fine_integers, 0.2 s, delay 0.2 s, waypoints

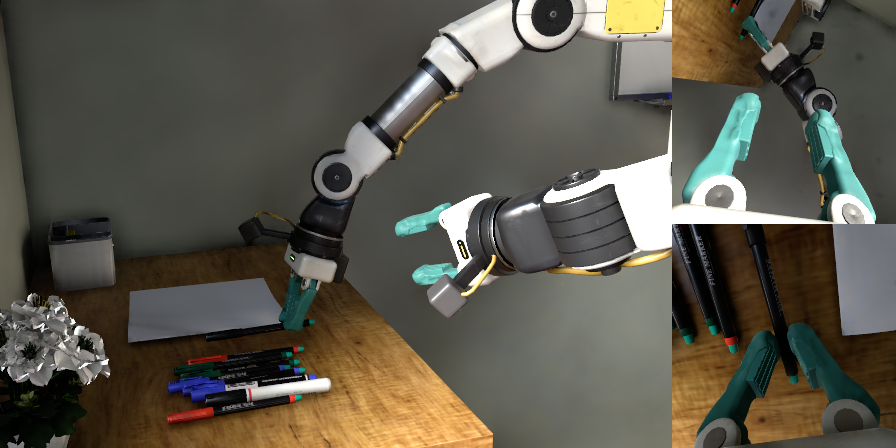R 645 -251 30, 34 2 -94, 5 -100 0, 7. L 564 -23 177, 37 -87 -33, 29 -23 93, 34. Camera 835 619 389, -27 -93 -26, -96 28 -2
64537,-25137,2952,-30841,-770,-5456,720,56369,-2304,17747,18327,5470,1602,3386

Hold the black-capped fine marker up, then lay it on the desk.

64626,-25119,1793,-30845,-732,-5426,29,56414,-2282,17800,18387,5440,1614,3386
